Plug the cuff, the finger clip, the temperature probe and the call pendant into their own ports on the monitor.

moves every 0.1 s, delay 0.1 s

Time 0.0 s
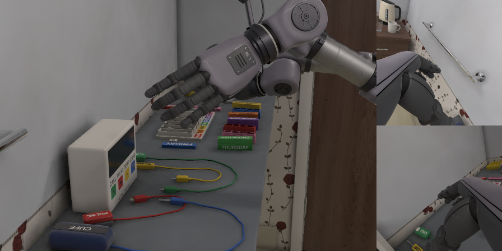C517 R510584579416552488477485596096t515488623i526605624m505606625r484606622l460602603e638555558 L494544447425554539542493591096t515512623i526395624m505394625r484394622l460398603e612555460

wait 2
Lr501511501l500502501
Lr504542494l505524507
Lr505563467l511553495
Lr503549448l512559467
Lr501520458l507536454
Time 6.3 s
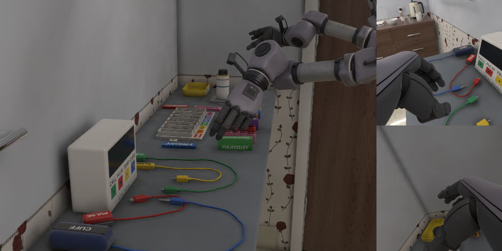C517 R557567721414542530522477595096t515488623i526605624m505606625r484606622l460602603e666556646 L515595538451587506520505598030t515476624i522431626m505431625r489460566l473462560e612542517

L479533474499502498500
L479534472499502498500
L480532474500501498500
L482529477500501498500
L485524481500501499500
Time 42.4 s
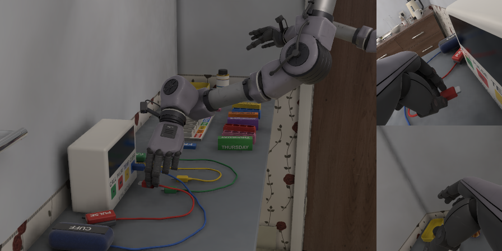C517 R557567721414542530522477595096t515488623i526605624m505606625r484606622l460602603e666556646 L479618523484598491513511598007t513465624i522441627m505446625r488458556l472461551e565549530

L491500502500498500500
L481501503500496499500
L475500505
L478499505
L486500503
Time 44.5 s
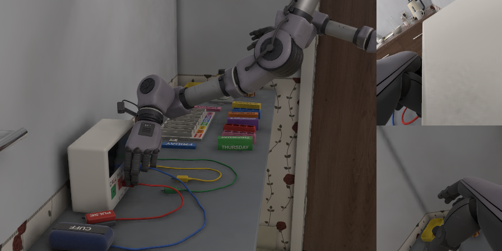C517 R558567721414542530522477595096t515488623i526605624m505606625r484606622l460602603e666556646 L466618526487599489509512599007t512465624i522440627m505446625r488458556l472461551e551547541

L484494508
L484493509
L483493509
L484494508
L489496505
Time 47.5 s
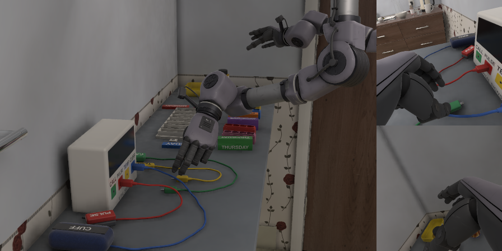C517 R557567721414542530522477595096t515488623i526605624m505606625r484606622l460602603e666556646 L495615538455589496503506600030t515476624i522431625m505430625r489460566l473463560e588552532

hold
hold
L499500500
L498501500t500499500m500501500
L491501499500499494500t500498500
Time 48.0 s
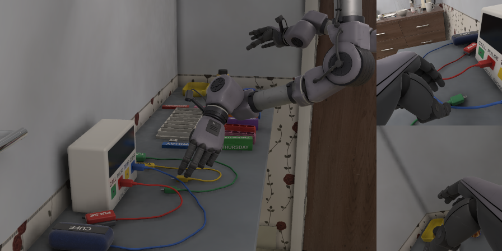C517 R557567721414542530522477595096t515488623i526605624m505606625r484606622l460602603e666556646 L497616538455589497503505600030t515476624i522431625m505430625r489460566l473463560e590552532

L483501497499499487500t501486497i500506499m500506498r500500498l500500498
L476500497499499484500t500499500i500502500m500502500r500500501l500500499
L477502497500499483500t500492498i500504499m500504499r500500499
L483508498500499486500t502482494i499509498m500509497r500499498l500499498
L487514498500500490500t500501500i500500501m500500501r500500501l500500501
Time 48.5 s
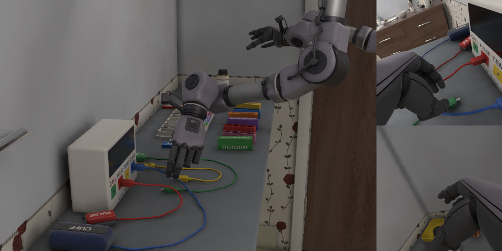C517 R557567721414542530522477595096t515488623i526605624m505606625r484606622l460602603e666556646 L489618537476597496502505600017t515467622i522435624m505435624r489460565l473463559e576553535

L494519499500500495500t499511503i500496501m500495502r500500502
L499521500500500498500
L506517500
L510511500
L511505499
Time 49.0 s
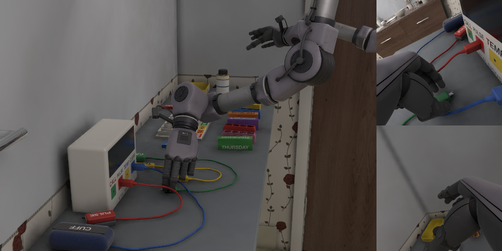C517 R557567721414542530522477595096t515488623i526605624m505606625r484606622l460602603e666556646 L488627536483598495502505600025t515473624i522433625m505433625r489460566l473463560e570553540

L510502500
L506501500
hold
L500500500
hold
Lt500498500m500501500
Lt500495500i500503500m500504500
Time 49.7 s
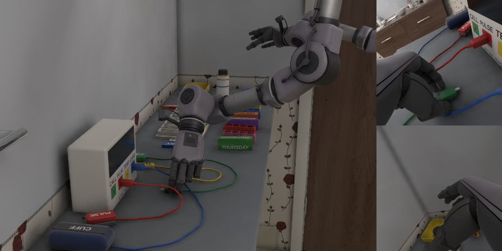C517 R557567721414542530522477595096t515488623i526605624m505606625r484606622l460602603e666556646 L491627536482598496502505600026t515473624i522433625m505433625r489460566l473463560e573553539

Lt500495500
Lt500495500i500503500m500505500
Lt500496500i500503500m500505500
Lt500496500i500503500m500505500
Lt500498500i500501500m500505500
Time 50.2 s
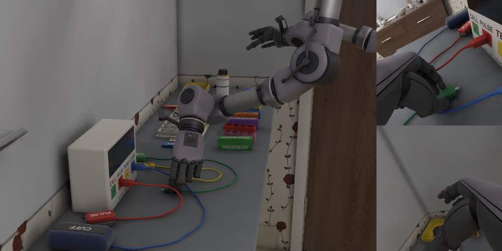C517 R557567721414542530522477595096t515488623i526605624m505606625r484606622l460602603e666556646 L491627536482598496502505600013t515467625i522437625m505440625r489460566l473463560e573553539

Lt500501500i500498500m500505500
Lm500505500
Lt500497499i500501500m500501499
Lt502482494i499508498m500506496r500500498l500500499
Lt503469487i499515495m500513492r500500497l500500497
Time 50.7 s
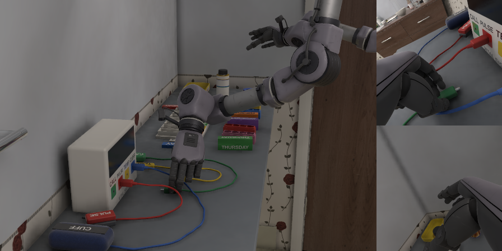C517 R557567721414542530522477595096t515488623i526605624m505606625r484606622l460602603e666556646 L491627536482598496502505600011t515466624i522437625m505443625r489460566l473463559e573553539

Lt504467485i499516495m500515492r500500497
Lt503474489i499513496m500512494r500500497l500500497
Lr500500497l500500498
Lt503474489m500513494r500500497l500500498
Lr500500497l500500498
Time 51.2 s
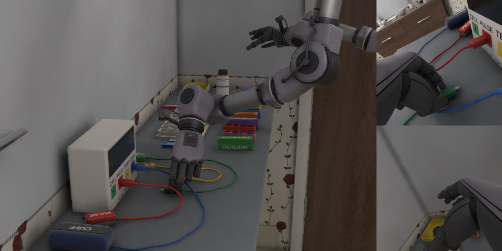C517 R557567721414542530522477595096t515488623i526605624m505606625r484606622l460602603e666556646 L491627536482598496502505600008t515464624i522437625m505443625r489460561l473463555e573553539

hold
Li499514495r500499497l500499498
hold
hold
Lr500499499l500499499
hold
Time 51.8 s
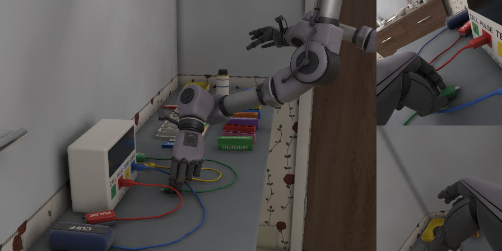C517 R557567721414542530522477595096t515488623i526605624m505606625r484606622l460602603e666556646 L491627536482598495502505600008t515464624i522437625m505444625r488458557l473461552e573553539

hold
L499493498r500499499l500499499
L498484496500501500500t504470486i499516494m500515492
L495474493500502500500t504471487i499515495l500499499
L493470490500503499500t504474488i499514495m500513493
L487473480500505499500
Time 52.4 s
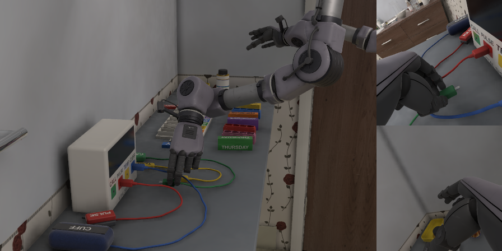C517 R557567721414542530522477595096t515488623i526605624m505606625r484606622l460602603e666556646 L489618534483598496505505600008t515463624i522437625m505444625r488457556l472460551e573552533

L482480470499506499500t504474489
L478489463499507499500
L477496462500507499500
L479502465500505499500
L483507473500504499500t502483491i499510496m500508496
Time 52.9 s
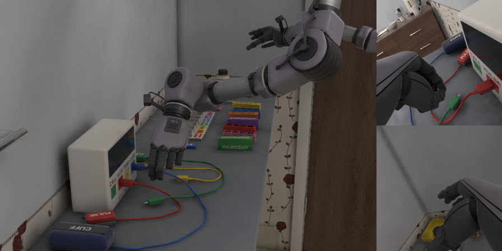C517 R557567721414542530522477595096t515488623i526605624m505606625r484606622l460602603e666556646 L480613518484599497515505599000t516451620i521443623m505451622r488457556l472460551e567545520

L487510483t499511505i500496502m500495504r500503511l501503509
L491511490t499508505i500499502m500498504
L495508496t499505503i500501501
Lt499500501i500504500r500500502
Li500505500m500501500
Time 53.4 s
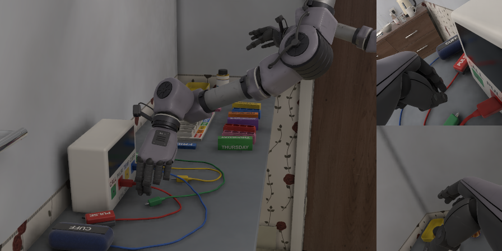C517 R557567721414542530522477595096t515488623i526605624m505606625r484606622l460602603e666556646 L475617512485599498518505598000t515458624i521442625m505449626r489460566l473463559e562543519

Li500505500
Li500505500
L501500501500499500500t500493498i500503499m500504498
L505500503500494502500t500498499i500498499m500499499
L509501506500489504500t500510500i501487501m500488500
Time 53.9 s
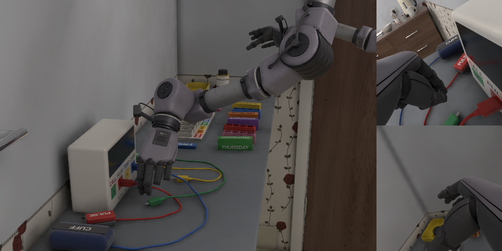C517 R557567721414542530522477595096t515488623i526605624m505606625r484606622l460602603e666556646 L476617512484599497515505599000t515457624i521446625m505449625r489460566l473463560e563544520

L512501508500486504500t500518500i501484500m500482500
L513501508500485505500t500517500i501488500m500485500
L513501508499485505500m500492500
L513501508499486504500
L513501509500486504500
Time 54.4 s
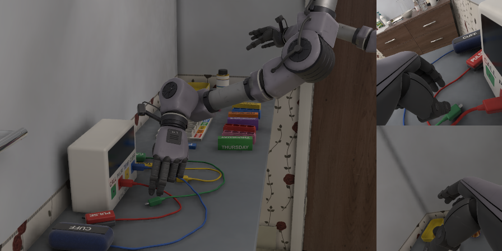C517 R557567721414542530522477595096t515488623i526605624m505606625r484606622l460602603e666556646 L481618515477597492491506599029t515475624i522431626m505431625r489460566l473463560e565546524

L511501507500487504500
L508501504500491503500
hold
L500500500
hold
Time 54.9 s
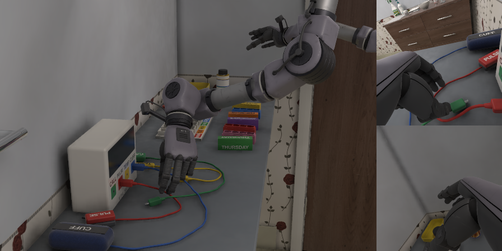C517 R557567721414542530522477595096t515488623i526605624m505606625r484606622l460602603e666556646 L485618518474596488476505597030t515475624i522431626m505431625r489460566l473463560e566548527

L499501500500500499500t500499500i500502500m500501500
L497505500501500496500t500494499i500503499m500502499l500500499
L495510500502500493500t500499500i500501500m500501500l500499500
L494512501502500493500
L495512503501500494500
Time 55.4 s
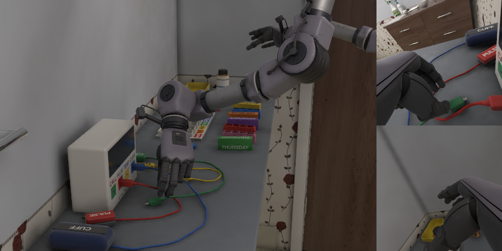C517 R557567721414542530522477595096t515488623i526605624m505606625r484606622l460602603e666556646 L483621518481598490477505597026t515473624i522432625m505432625r489460566l473462559e562548531

L496511505
L497510507l500501500
L499510505
L500508503
L500505500
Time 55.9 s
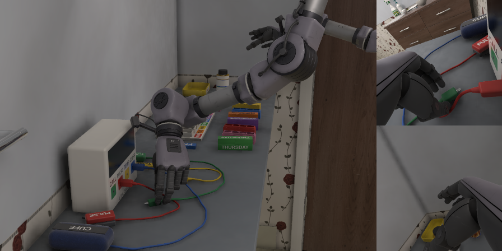C517 R557567721414542530522477595096t515488623i526605624m505606625r484606622l460602603e666556646 L482626520484598491477506597027t515474624i522432626m505432625r489460566l473463560e559549536

L500502500
hold
hold
L499502501500501500500t500497500i500504500m500503500
L499503501t500496500i499506500m500505500
Lt500496500i499506500m500505500
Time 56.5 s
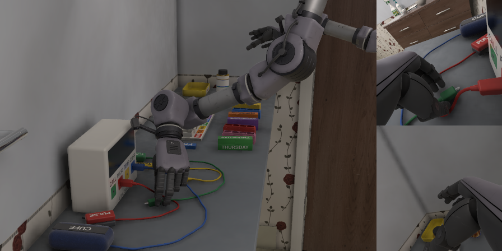C517 R557567721414542530522477595096t515488623i526605624m505606625r484606622l460602603e666556646 L482627520484598491478506597023t515472624i522434626m505434625r489460566l473463560e558549538

Lt500497500i499506500m500505500
Lt500497500i499506500m500505500
Lt500501500i500502499m500505500
Lm500505500
Li500500499m500505500
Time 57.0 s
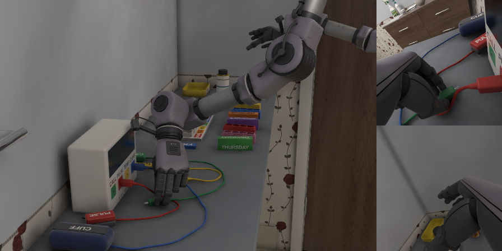C517 R557567721414542530522477595096t515488623i526605624m505606625r484606622l460602603e666556646 L482628520484598491478506597015t515470624i522440626m505441625r489460566l473463560e558549538

Lm500505500
Lt500494499i500502500m500503499
Lt501483495i499508498m500507496r500500497l500500498
Lt502473490i499513495m500511493
Lt503472489i499514494m500512493r500500497l500500497
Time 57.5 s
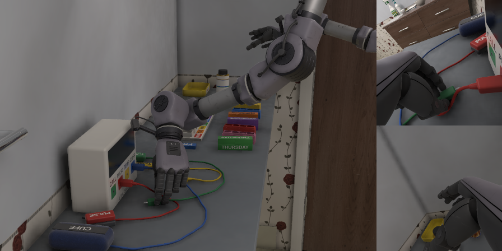C517 R557567721414542530522477595096t515488623i526605624m505606625r484606622l460602603e666556646 L482628520484598491478506597011t515469624i522441625m505446625r489460565l473463559e558549538

Li499514495r500500497
Lr500500497l500500498
Lm500512494r500500497l500500498
L499499500i499515494r500499497l500500498
L499496498500502500500
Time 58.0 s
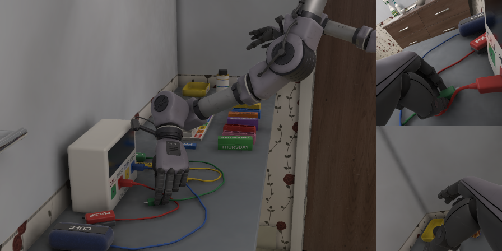C517 R557567721414542530522477595096t515488623i526605624m505606625r484606622l460602603e666556646 L482628520484598491478506597009t515467624i522441625m505446625r489460560l473463555e558549538

L497491496500505500500t503473489m500513493r500499498l500499498
L496486492500507500500
L494484490500510499500r500499498l500499498
L492485489500513499500
L492488489500515499500
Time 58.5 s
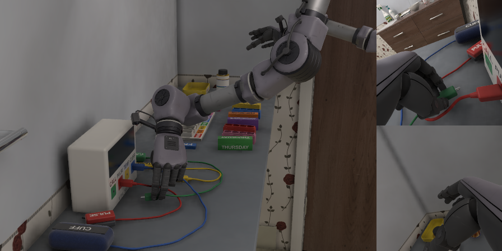C517 R557567721414542530522477595096t515488623i526605624m505606625r484606622l460602603e666556646 L480623518484598492487506599009t515467624i522441625m505446625r488459557l473462553e560548532

L492490488500516500500r500499499l500499499
L491493488500515500500
L491496490501512500500
L491497492501509500500
L495499495500505500500
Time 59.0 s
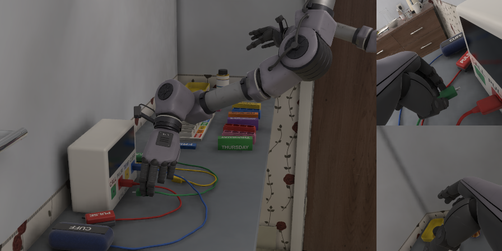C517 R557567721414542530522477595096t515488623i526605624m505606625r484606622l460602603e666556646 L475618512483599497514505599009t515467624i522441625m505446625r488457555l472461551e563544520

hold
hold
L500500500
hold
hold
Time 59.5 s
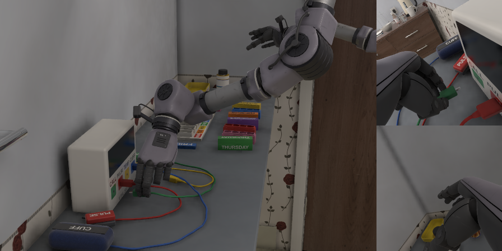C517 R557567721414542530522477595096t515488623i526605624m505606625r484606622l460602603e666556646 L475618511483599497517505598009t515467624i522441625m505446625r488457555l472461551e562544520

hold
hold
L493501500501502503500
L485502501501504506500
L482501502501503505500
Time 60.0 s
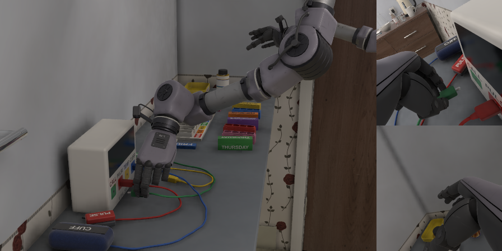C517 R557567721414542530522477595096t515488623i526605624m505606625r484606622l460602603e666556646 L472618511479598499519505598009t515467624i522441625m505446625r488457555l472461551e562544520

L483501503
L487500503
L491500502
L495500501
L495500501
